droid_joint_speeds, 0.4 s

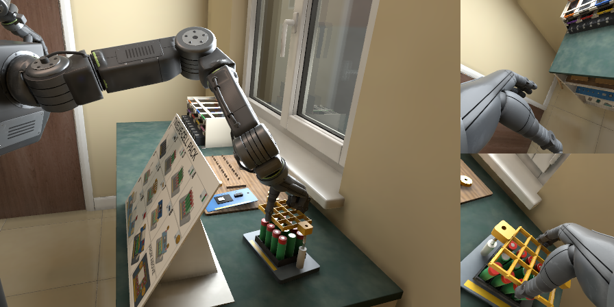R joints 114 47 102 96 -63 -65 -109, 151 -712 114, 0 -1 -100, 67 -75 0, 72, tips 13 -1 105, 20 84 106, 5 83 105, -9 36 47, -18 35 43. L joints -11 129 31 126 98 -57 60, 446 228 348, 0 0 -100, -100 0 0, 81, tips 13 10 103, 18 -89 104, 3 -90 105, -11 -90 102, -24 -88 86. Torso joints 703. Base. Camera -478 -746 500, 90 24 -38, 28 -96 6

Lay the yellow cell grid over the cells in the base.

[-0.02, 0.08, 0.08, -0.05, 0.04, -0.01, -0.06, 0.29, 0.000, 0.000, 0.000, 0.000, 0.000, 0.000, 0.000, 0.000, 0.000, 0.000, 0.000, 0.000, 0.000, 0.000, 0.000, 0.00, 0.00, 0.00, 0.00, 0.00, 0.00, 0.00, 0.00, 0.000, 0.000, 0.000, 0.000, 0.000, 0.000, 0.000, 0.000, 0.000, 0.000, 0.000, 0.000, 0.000, 0.000, 0.000, 0.000, 0.000, 0.000, 0.000]
